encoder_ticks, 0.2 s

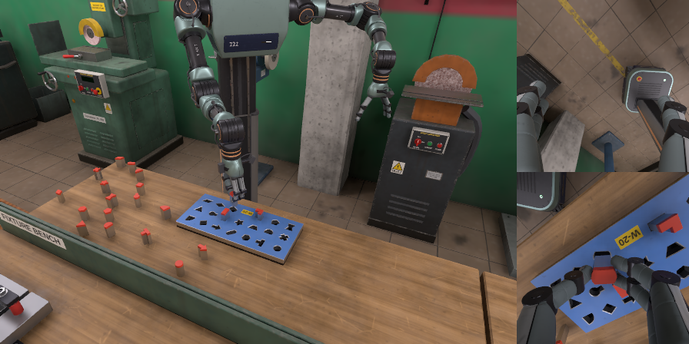R joints 34 -2 60 -2 -94 -13, 592 -215 84, 0 0 -100, 97 25 0, 19, tips 0 -19 145, 12 17 147, -12 17 146. L joints -24 85 113 -104 70 -66, 369 466 189, 0 0 -100, 0 -100 0, 126, tips 0 75 145, 12 -74 147, -12 -74 147. Torso joints 909. Base. Camera 1458 -427 730, -80 28 -53, 32 95 0
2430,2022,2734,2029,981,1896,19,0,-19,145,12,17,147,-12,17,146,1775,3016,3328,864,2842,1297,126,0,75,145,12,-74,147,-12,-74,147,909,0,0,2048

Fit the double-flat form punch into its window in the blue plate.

2427,2023,2729,2030,993,1897,5,0,-8,141,12,8,144,-12,9,144,1772,3020,3327,867,2837,1297,126,0,75,145,12,-74,147,-12,-74,147,909,0,0,2048
